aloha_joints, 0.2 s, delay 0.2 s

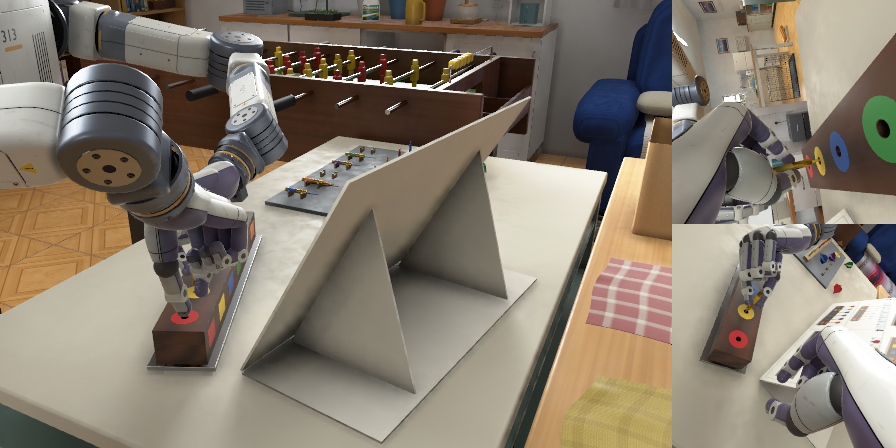R joints 79 80 -76 89 123 -78 -70, 479 -421 135, 1 0 -100, 25 97 0, 10, tips 15 29 124, 15 64 125, 6 43 74, -10 40 66, -22 39 60. L joints 79 2 -97 78 -36 38 43, 436 -269 89, 24 -79 -57, 93 35 -9, 0, tips 16 -36 124, 17 -54 126, 6 -44 67, -10 -42 59, -22 -41 53. Torso joints 584. Base. Camera 651 -969 448, -5 92 -40, 100 5 0
[1.383, 0.032, -1.694, 1.359, -0.625, 0.657, 0.752, 0.00, 0.016, -0.036, 0.124, 0.017, -0.054, 0.126, 0.006, -0.044, 0.067, -0.010, -0.042, 0.059, -0.022, -0.041, 0.053, 1.381, 1.396, -1.335, 1.556, 2.139, -1.367, -1.215, 0.10, 0.015, 0.029, 0.124, 0.015, 0.064, 0.125, 0.006, 0.043, 0.074, -0.010, 0.040, 0.066, -0.022, 0.039, 0.060, 0.584, 0.000, 0.000, 0.000]

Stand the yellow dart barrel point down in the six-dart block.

[1.370, 0.030, -1.697, 1.353, -0.628, 0.657, 0.743, 0.00, 0.016, -0.043, 0.123, 0.017, -0.048, 0.124, 0.006, -0.044, 0.067, -0.010, -0.042, 0.059, -0.021, -0.041, 0.054, 1.381, 1.395, -1.335, 1.554, 2.140, -1.367, -1.216, 0.10, 0.015, 0.029, 0.124, 0.015, 0.064, 0.125, 0.006, 0.043, 0.074, -0.010, 0.041, 0.066, -0.021, 0.039, 0.060, 0.584, 0.000, 0.000, 0.000]
